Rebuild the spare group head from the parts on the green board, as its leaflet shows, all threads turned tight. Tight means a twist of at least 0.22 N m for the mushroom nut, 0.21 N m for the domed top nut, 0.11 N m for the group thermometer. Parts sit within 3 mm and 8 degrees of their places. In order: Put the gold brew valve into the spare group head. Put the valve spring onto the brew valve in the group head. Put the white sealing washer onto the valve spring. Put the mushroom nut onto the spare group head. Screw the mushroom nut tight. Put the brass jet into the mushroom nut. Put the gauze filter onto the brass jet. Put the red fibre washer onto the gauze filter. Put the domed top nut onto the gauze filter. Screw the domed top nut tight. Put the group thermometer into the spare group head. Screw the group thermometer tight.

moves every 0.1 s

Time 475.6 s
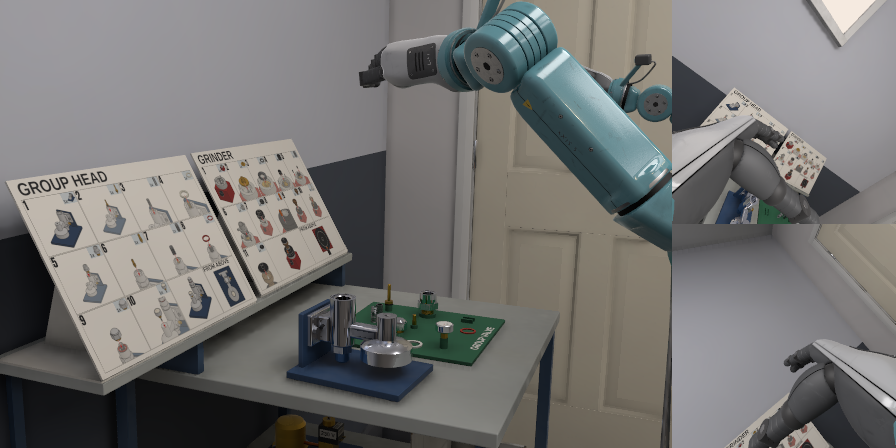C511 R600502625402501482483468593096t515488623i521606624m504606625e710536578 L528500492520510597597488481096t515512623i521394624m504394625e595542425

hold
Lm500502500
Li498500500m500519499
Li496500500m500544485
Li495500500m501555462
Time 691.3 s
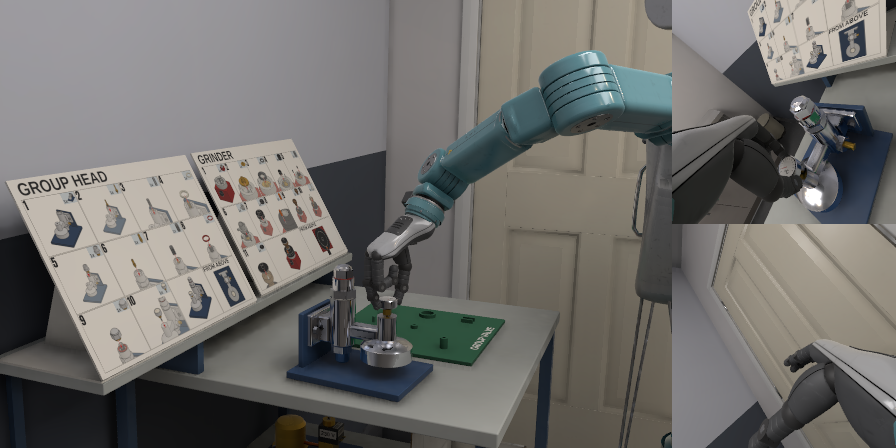C511 R700535737406501534531467589096t515488623i521606624m504606625e771564640 L523591545500600500582500557015t515474624i515432625m506456568e584508509

L500499500500520500500m500500497
L499499500500526500500
L499500500500540500500i502510498m500500497e507463506
L500499500500551500500
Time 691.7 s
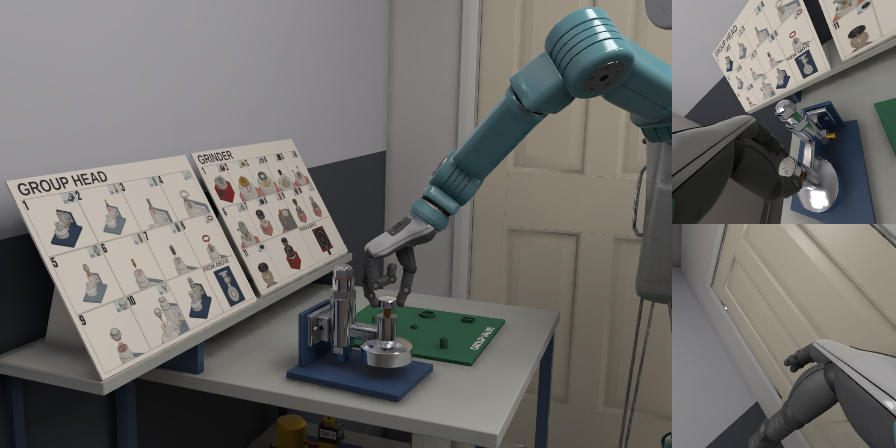C511 R700535737406501534531468589096t515488623i521606624m504606625e771564640 L523591545500600499599500512015t515474624i515432625m506456565e586495510

L500499500500555500500
L499500500501556500500t501489497i501509498m500499499
L499499500501556500500
L499499501500556500500
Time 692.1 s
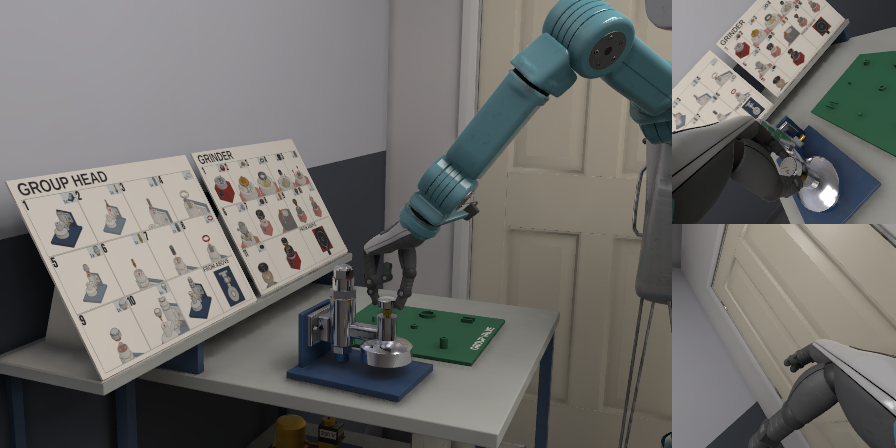C511 R700535737406501534531468589096t515488623i521606624m504606625e771565640 L523591545499600500577500436015t516474624i515433625m506456563e586489514

L499499502500556500500
L499499502500554499500
L499499501500550499500
L499499501500546500500
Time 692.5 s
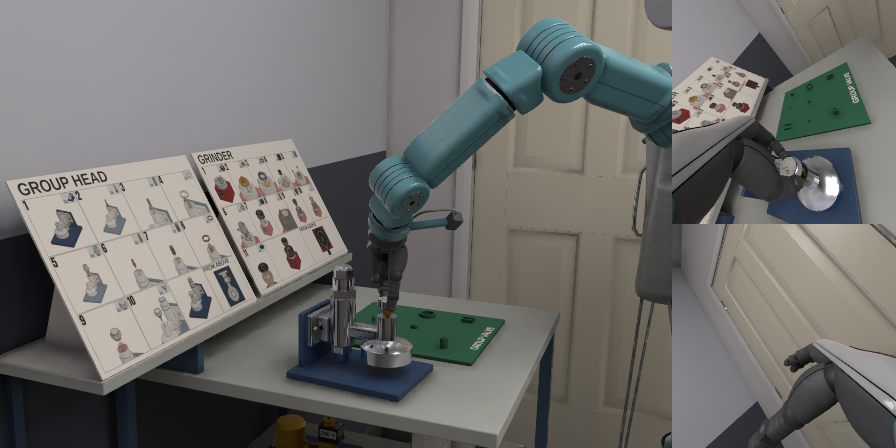C511 R700535737406501534531468589096t515488623i521606624m504606625e771564640 L523591545500600499511499401015t516474624i515433625m506455563e578497519

L499499500501542500500
L499499500501537500500t500491498i501507498
L500500501500524500500t500497500i500503500
L500500502500510500500t500501500i500501500
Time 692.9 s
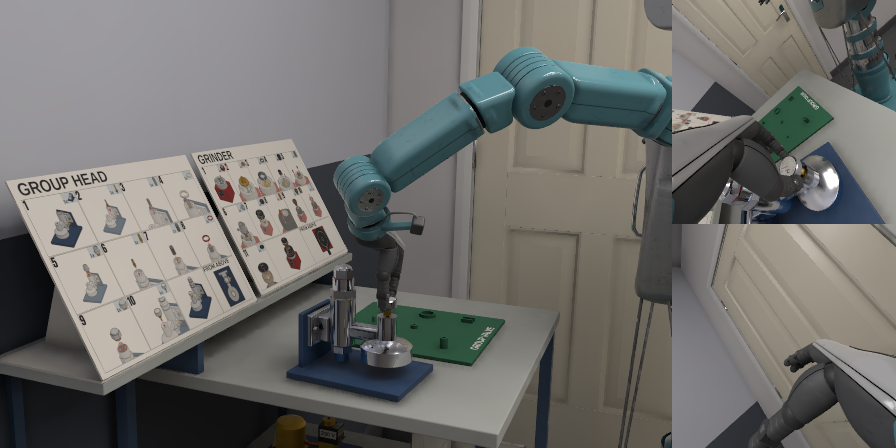C511 R700535738406502534531468589096t515488623i521606624m504606625e771565640 L523591545499600500467500406016t517474624i515431626m506455563e572506526

Lt499502500i500499500
Lt499502500i500498500
L500500500t499502500i500498500
Lt499505500i500495500m500500502
